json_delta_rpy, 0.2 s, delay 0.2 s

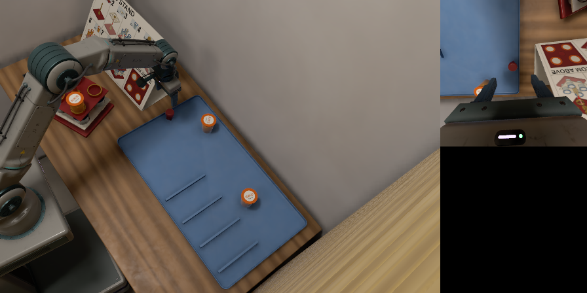R 642 150 166, 5 1 -100, -17 99 0, 75. Base. Camera 262 -564 1330, 33 34 -88, 84 -52 12

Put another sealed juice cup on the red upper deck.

{"arm": {"position": {"x": 34.2, "y": -32.6, "z": -8.6}, "rotation": {"roll": 0.0, "pitch": 1.2, "yaw": -3.0}}}
